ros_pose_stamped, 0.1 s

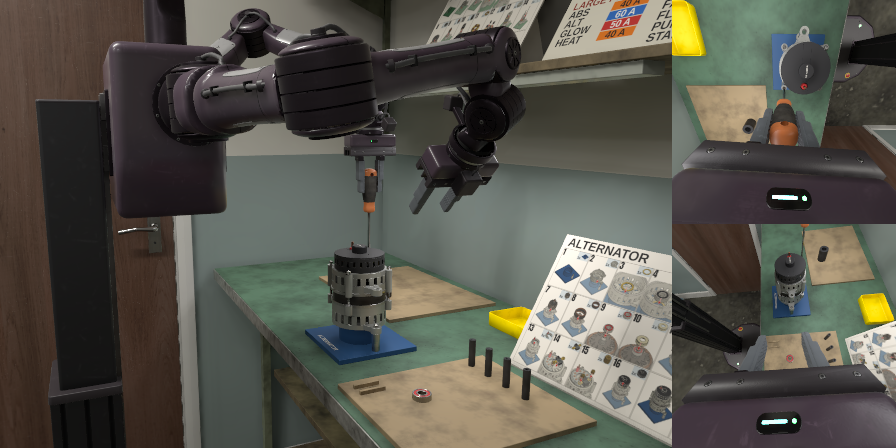R 432 -271 366, 0 71 -71, 100 0 0, 50. L 513 112 353, 0 0 -100, -100 8 0, 32. Base. Camera -87 -1055 494, 40 90 -17, 91 -40 0
right_pose: {position: {x: 0.4316, y: -0.2707, z: 0.3660}, orientation: {x: -0.652, y: -0.655, z: -0.272, w: 0.270}}
right_gripper: {position: 0.0496}
left_pose: {position: {x: 0.5128, y: 0.1117, z: 0.3533}, orientation: {x: -0.680, y: 0.733, z: 0.000, w: 0.001}}
left_gripper: {position: 0.0316}
base: {forward: 0.0000, left: 0.0000, turn_left: 0.000}

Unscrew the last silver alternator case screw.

right_pose: {position: {x: 0.4316, y: -0.2704, z: 0.3659}, orientation: {x: -0.652, y: -0.655, z: -0.271, w: 0.269}}
left_pose: {position: {x: 0.5133, y: 0.1122, z: 0.3457}, orientation: {x: -0.680, y: 0.733, z: 0.000, w: 0.001}}
left_gripper: {position: 0.0232}
base: {forward: 0.0000, left: 0.0001, turn_left: 0.000}
